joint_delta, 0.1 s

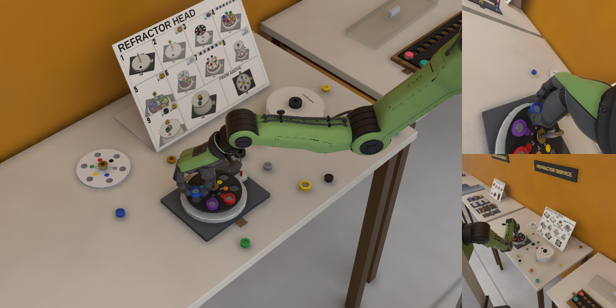R joints 30 12 73 -67 17, 646 -281 73, 0 0 -100, 94 -33 0, 22, tips 15 27 124, 24 63 125, 6 63 125, -10 43 56. Torso joints 826. Base. Camera 793 826 1286, -15 -70 -70, -98 20 1

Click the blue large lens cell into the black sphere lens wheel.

R497501500505507485t503517495i498489496m500493498r500500500 B500500500
